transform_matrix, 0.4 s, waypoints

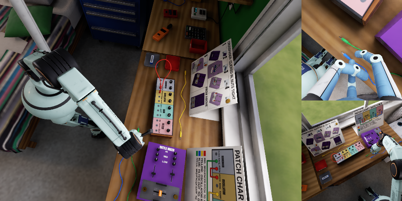R 420 -351 941, 8 30 -95, -13 -94 -30, 26, tips 0 28 102, 15 9 147, -14 9 147. Base. Camera 434 -517 1759, 10 42 -90, 99 -10 6
matrix: 0.989 -0.130 0.075 0.420 -0.147 -0.944 0.297 -0.351 0.032 -0.304 -0.952 0.941; gripper: 0.026; thumb: 0.000 0.028 0.102; index: 0.015 0.009 0.147; middle: -0.014 0.009 0.147
base: 0.000 0.000 0.000

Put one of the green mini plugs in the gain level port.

matrix: 0.986 -0.157 0.050 0.418 -0.164 -0.927 0.336 -0.349 -0.006 -0.340 -0.941 0.920; index: 0.014 0.009 0.147
